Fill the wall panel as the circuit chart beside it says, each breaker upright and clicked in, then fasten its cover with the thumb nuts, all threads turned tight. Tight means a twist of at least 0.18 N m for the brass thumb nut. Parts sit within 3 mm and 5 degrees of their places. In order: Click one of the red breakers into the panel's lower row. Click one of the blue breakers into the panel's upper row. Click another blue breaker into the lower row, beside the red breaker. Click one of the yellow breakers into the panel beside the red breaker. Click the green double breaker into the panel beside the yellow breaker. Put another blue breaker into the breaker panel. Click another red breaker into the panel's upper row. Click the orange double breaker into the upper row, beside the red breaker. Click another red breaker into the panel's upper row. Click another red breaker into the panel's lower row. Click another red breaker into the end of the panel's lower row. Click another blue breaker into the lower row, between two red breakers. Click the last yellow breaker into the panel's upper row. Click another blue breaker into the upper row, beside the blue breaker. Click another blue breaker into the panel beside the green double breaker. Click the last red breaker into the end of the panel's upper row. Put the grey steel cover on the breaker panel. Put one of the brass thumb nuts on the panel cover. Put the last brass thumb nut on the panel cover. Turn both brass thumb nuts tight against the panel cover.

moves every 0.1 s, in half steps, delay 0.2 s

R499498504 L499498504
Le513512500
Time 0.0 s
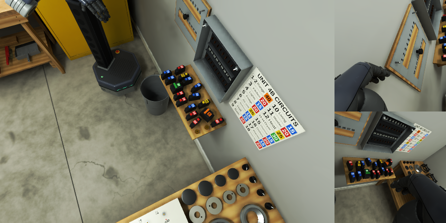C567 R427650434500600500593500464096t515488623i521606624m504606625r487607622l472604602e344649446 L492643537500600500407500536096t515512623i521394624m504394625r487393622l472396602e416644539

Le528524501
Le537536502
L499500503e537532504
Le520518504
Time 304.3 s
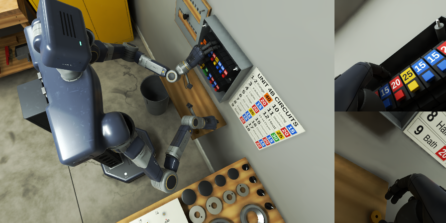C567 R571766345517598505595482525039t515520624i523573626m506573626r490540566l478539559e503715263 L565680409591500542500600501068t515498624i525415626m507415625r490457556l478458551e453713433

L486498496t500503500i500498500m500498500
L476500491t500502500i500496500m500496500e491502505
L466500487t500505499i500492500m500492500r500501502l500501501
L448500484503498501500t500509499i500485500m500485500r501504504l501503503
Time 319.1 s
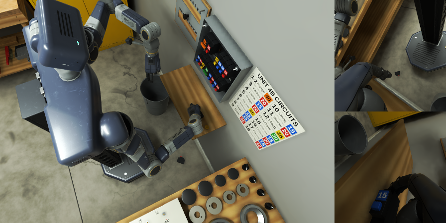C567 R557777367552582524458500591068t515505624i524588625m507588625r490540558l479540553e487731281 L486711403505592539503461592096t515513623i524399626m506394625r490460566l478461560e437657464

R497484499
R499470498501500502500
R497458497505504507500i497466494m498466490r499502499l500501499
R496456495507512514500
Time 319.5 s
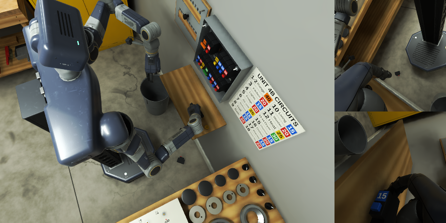C567 R557775367551582524458500591068t515504624i524587625m507587625r490541557l478541551e487731281 L486711403504592539503461592096t515513623i524399626m506394625r490460566l478461560e437657464

R494464496509520526500
R494470494511524532500
R493474492512526534500
R493476492512528536500
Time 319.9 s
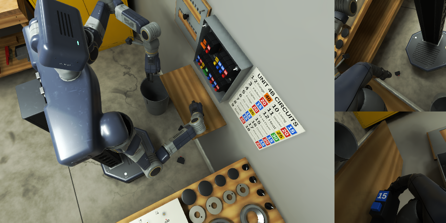C567 R556767366541588524469489594068t515504624i524587625m506587625r490543556l478542551e488731281 L486711403505592539503461592096t515513623i524399626m506394625r490460566l478461560e437657464

R493476492514528535500
R493478492514528535500
R492478490512526536500e499502496
R492480490512526536500e497502497
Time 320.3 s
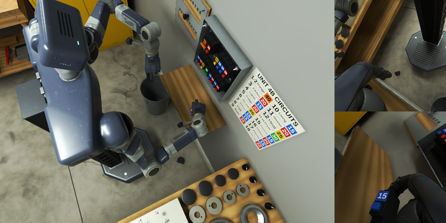C567 R554762365522594527494474596068t515504624i524587625m506587625r490543556l478542551e487731281 L486711403504592539503461592096t515513623i524399626m506394625r490460566l478461560e437657464

R493482492512528536500e492504501
R493488492514528535500e487504505
R493496492514526535500
R493502492512526536500
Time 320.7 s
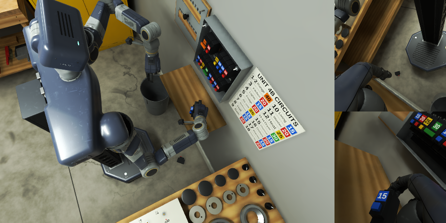C567 R552759363502594534522467592068t515504624i524587625m506587625r490543556l478542551e485732281 L486711403504592539503461592096t515513623i524399626m506394625r490460566l478461560e437658464

R493508492512526536500
R494508489512528534500
R494510489512528534500
R493510492512526536500
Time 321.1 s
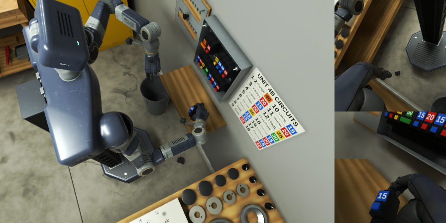C567 R551759362484588545550468581068t515504624i524587625m506587625r490543556l478542551e481734283 L486711403505592539503461592096t515513623i524399626m506394625r490460566l478461560e437657464

R493510492514526535500
R492510490514528535500
R492510490512528536500
R490510491512526534500
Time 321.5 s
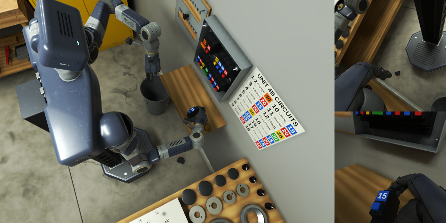C567 R549761361472577558573477565068t515504624i524587625m506587625r490543556l478542551e475736285 L486711403504592539503461592096t515513623i524399626m506394625r490460566l478461560e437657464

R492510490512526534500
R493514492511522530500
R494522496507516521500
R495524498504510511500t509568471
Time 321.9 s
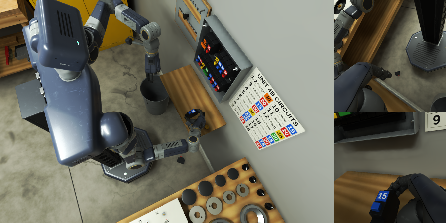C567 R547764359466562571588494547068t515504624i524587625m506587625r490543556l478542551e468737289 L486711403505592539503461592096t515513623i524399626m506394625r490460566l478461560e437657464

R497518497502504506500
R499512496
hold
Rt506567473i497464493
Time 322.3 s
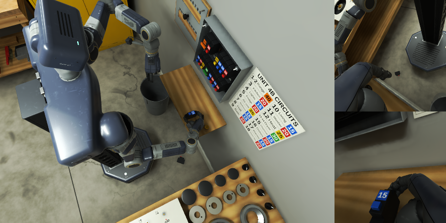C567 R547768359466557575591500541068t517505624i524588625m506588625r490543556l478542551e465738291 L486711403505592539503461592096t515513623i524399626m506394625r490460566l478461560e437657464

hold
hold
Rt505568472m500468491
hold
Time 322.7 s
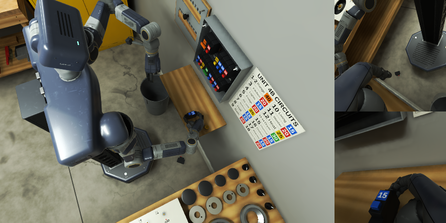C567 R547769359466557575591500541068t518504624i522587625m505586625r490543556l478542551e466737291 L486711403505592539503461592096t515513623i524399626m506394625r490460566l478461560e437657464

R498502501
R498508501t503568472i499465494
R497516499
R499520498
R499516498
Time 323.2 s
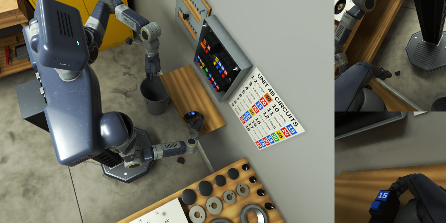C567 R547770359466557574591500542068t517504624i522587625m505587625r490543556l478542551e466737291 L486711403505592539503461592096t515513623i524399626m506394625r490460566l478461560e437657464

R497512499
R497506499m501466489
R497504499
hold
